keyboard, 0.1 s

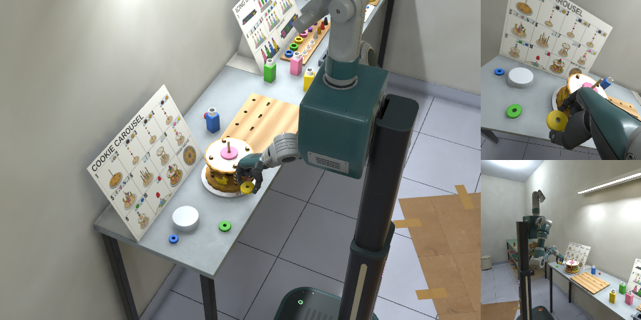R -10 1426 1274, -13 98 -15, -77 0 64, 26, tips 15 18 124, 16 72 125, 7 44 65, -10 40 59, -21 40 53. Base. Camera 1530, -2 72 70, 100 2 0

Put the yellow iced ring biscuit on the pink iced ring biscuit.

> d2 r14 w16 q1 x15 thumb 0 1 0 index 0 -1 0 middle 0 1 -1 little -1 1 -2
